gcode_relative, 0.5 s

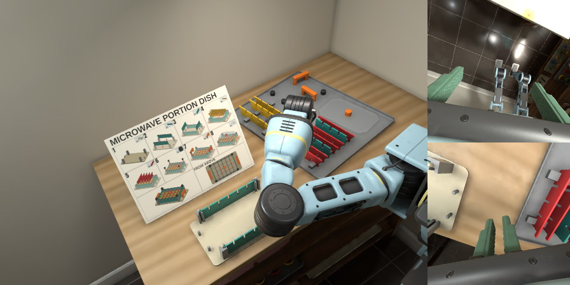R 125 -538 98, 1 0 -100, -88 -47 -1, 13. L 387 193 247, 0 0 -100, 0 -100 0, 110. Base. Camera 695 -97 905, -39 -60 -70, -76 64 -13

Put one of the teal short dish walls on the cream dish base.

T1 G91 G1 X-130.0 Y-33.4 Z-4.8 A0.0 B-0.1 C-27.1 S13.5
